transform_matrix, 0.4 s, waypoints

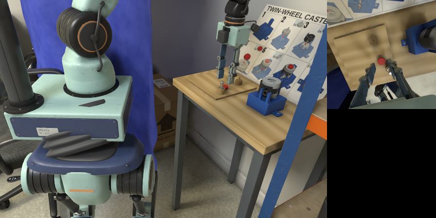R 242 -427 883, 0 0 -100, -88 -48 0, 44. Base. Camera -595 -193 1250, 85 -1 -52, 0 -100 2
matrix: 0.483 -0.876 -0.001 0.242 -0.876 -0.483 -0.001 -0.427 0.001 0.001 -1.000 0.883; gripper: 0.044
base: 0.000 0.000 0.000

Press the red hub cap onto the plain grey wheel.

matrix: 0.482 -0.876 0.004 0.242 -0.876 -0.482 -0.003 -0.427 0.004 -0.002 -1.000 0.877
